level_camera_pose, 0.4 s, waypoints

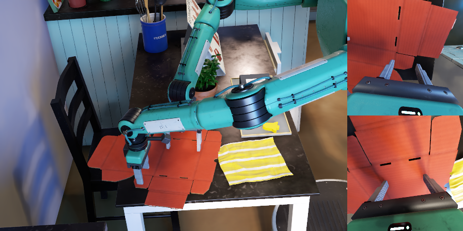R -47 1027 1326, -4 99 -16, 98 0 -22, 100. L -179 998 1161, 1 100 7, -22 7 -97, 60. Base. Camera 1043, -4 56 83, 100 8 0
R488757581496599484598500478100 L455749540501600507478507403060 B500500500

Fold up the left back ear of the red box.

R489759582496599484597500477100 L455755540502600507477507403060 B501501500
